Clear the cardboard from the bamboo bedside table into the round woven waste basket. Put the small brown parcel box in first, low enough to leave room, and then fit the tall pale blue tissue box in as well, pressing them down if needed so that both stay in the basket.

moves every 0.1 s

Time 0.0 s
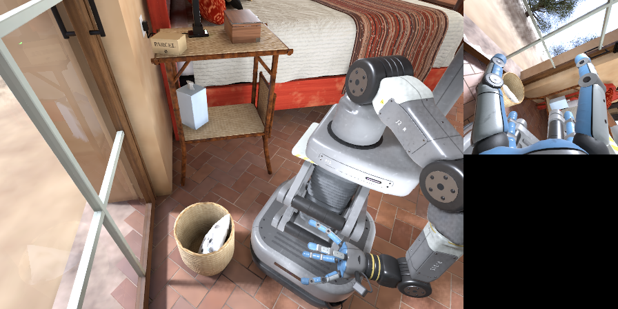C543 R552652321405507529525467591126t500427623i572500623m500572623r428500623e602582321

R500499501
Rt500497499i503500499m500503499r497500499
Rt500488494i513500494m500513494r487500494
Rt500477485i524500485m500524485r476500485
Rt500473479i527500479m500527479r473500479
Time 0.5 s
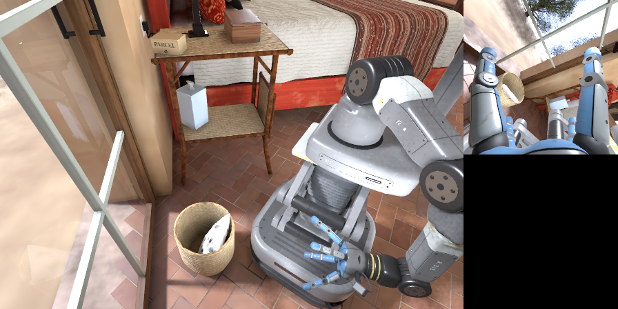C543 R552652321405507529525467591126t500411614i589500615m500589615r411500615e602582321

Rt500479482i521500481m500521481r479500481
hold
Rt500496495
Ri503500496m500503496r497500496
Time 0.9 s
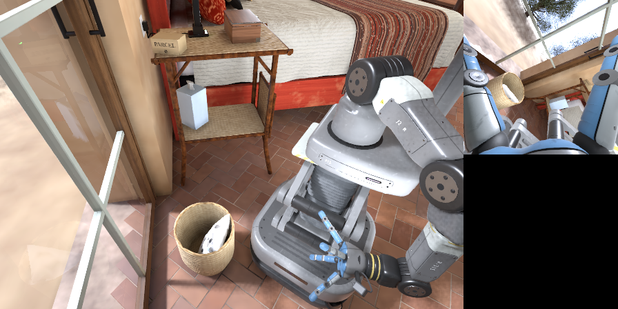C543 R552652322405507529525467591126t500396600i603500601m500603601r397500601e602582321

Ri500500499m500500499r500500499
R494496505499501500500t500508507i488500510m500488510r512500510
R484492512497503500500t500510509i490500509m500490509r510500509
R474488520496505501500i493500505m500493505r507500505
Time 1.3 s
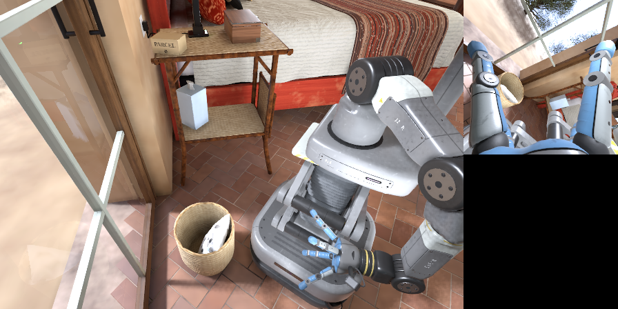C543 R549651324405508531527469591126t500407611i594500610m500594610r406500610e600580320

R466483526495507501500i499500499m500499499r501500499
R462480531494508501500t500499497i502500497m500502497r498500497
R461479534494509501500t500505503i512500489m500512489r488500489
R462479536494509501500t500507505i515500486m500515486r485500486
